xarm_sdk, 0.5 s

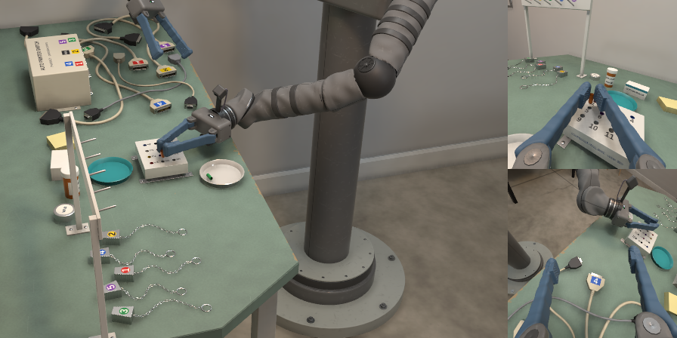R 453 -241 147, 14 77 -62, 92 13 38, 124. L 707 -30 76, 99 -14 -2, -14 -99 -1, 7. Camera 1866 1102 1128, -66 -50 -57, -62 79 3
right.set_servo_cartesian([453.3, -240.9, 147.3, 149.0, -43.3, 120.6])
right.set_gripper_position(850)
left.set_servo_cartesian([706.9, -29.9, 76.3, -156.6, -88.9, -31.2])
left.set_gripper_position(45)

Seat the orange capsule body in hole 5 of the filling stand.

left.set_servo_cartesian([706.0, -29.6, 67.9, -129.9, -89.0, -57.9])
left.set_gripper_position(55)
